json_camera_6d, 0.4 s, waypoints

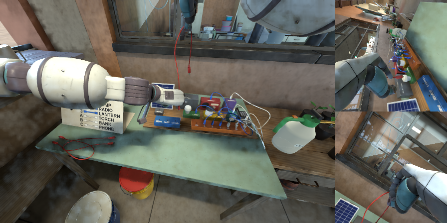R 70 -305 430, 8 30 95, 11 -95 29, 0, tips 24 48 134, 28 64 136, 9 56 79. L 32 -46 607, 8 5 100, -99 10 8, 11, tips 21 -36 153, 23 -81 155, 9 -54 93. Base. Camera 585, 0 -75 -66
{"right": {"position": [0.070, -0.305, 0.430], "rotation": [-0.991, -0.085, 0.106, 0.112, -0.951, 0.288], "gripper": 0.000, "thumb": [0.024, 0.048, 0.134], "index": [0.028, 0.064, 0.136], "middle": [0.009, 0.056, 0.079]}, "left": {"position": [0.032, -0.046, 0.607], "rotation": [0.099, 0.994, -0.053, -0.992, 0.103, 0.078], "gripper": 0.011, "thumb": [0.021, -0.036, 0.153], "index": [0.023, -0.081, 0.155], "middle": [0.009, -0.054, 0.093]}, "base": [0.000, 0.000, 0.000]}

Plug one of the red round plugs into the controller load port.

{"right": {"position": [0.070, -0.305, 0.430], "rotation": [-0.991, -0.085, 0.106, 0.112, -0.951, 0.288], "gripper": 0.000, "thumb": [0.025, 0.054, 0.131], "index": [0.029, 0.060, 0.133], "middle": [0.009, 0.055, 0.080]}, "left": {"position": [0.032, -0.046, 0.607], "rotation": [0.099, 0.994, -0.053, -0.992, 0.103, 0.078], "gripper": 0.011, "thumb": [0.022, -0.036, 0.153], "index": [0.023, -0.080, 0.155], "middle": [0.009, -0.054, 0.093]}, "base": [0.000, 0.000, 0.000]}
